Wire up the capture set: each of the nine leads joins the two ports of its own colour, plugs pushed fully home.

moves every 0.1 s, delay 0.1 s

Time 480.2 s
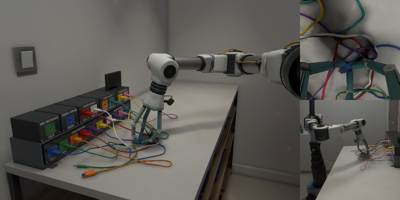C515 R490596462469595505507507401014t500481699i507505697m489506700e589528504

Ri505502503m501500500
Rt500505499i499498500m507496497
Rt500510497i492494497m513492494
Rt500514496i488492495m517489492
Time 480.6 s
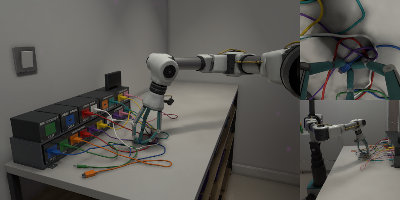C515 R490596462469595505507507401011t500482698i506505697m492506699e589528504

Rm515490493
R500502498
R500495498i490492496
R498489495
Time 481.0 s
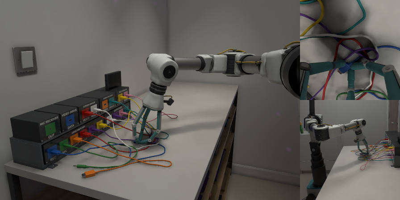C515 R490596462469595505507507401009t500483698i505505696m494506698e588528504

R495483491
R491477484500499500500t500508498i494495498m508492496
R487473479500497500500
R483471476500494500500
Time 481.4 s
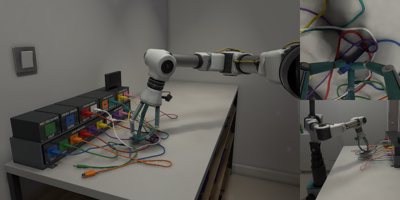C515 R487590459470595504509507401009t500483699i505505697m494506698e584527503

R479471474500490500500
R476474473500487500500
R474478473500486500500
R471482474500487500500e469493490
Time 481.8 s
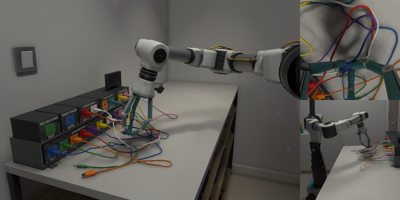C515 R479581450470595500522507403009t500483699i506504697m494506698e573525500

R468485475500490501500
R468489478500493501500
R470492482
R478495487
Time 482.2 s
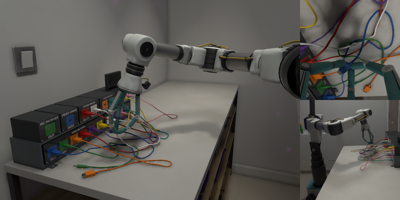C515 R468577442469595497531507405009t500483699i506504697m494506698e561523496

hold
hold
hold
hold
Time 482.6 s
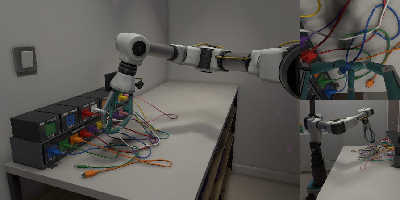C515 R465576441469595497531507405009t500483699i505504697m494506698e558522494

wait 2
R492494496500503500500
R483489494500506499500
R475485493499512498500
R474485494499518498500
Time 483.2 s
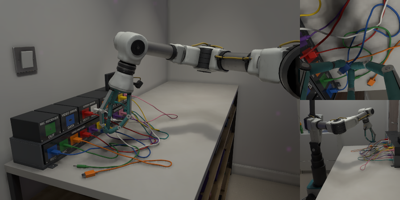C515 R462574440469595498527506404009t500483699i505504697m494506698e554521492

R474486495498522498500
R475487497498523498500
R473488498498523498500
R472489500499522498500
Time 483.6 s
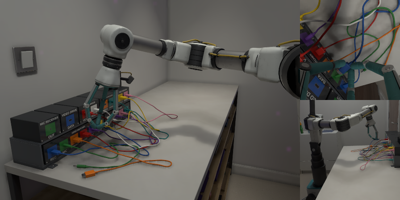C515 R453570439472596502503503400009t500483699i505504697m494506698e544518485

R473491502499517499500
R476493504500512499500
R484496504
hold
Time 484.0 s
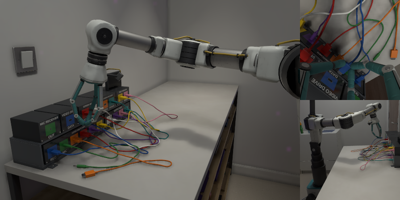C515 R445568440475597506485502401009t500483699i506504697m494506698e538516480

hold
hold
hold
R496499500
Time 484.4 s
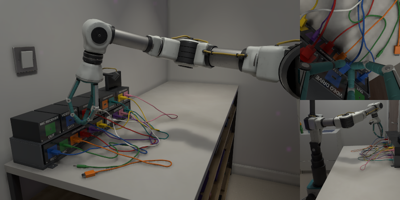C515 R443568441475597507483503402009t500483699i506504697m494506698e537515479

R492500502
R489500503
R490500503
R492499502
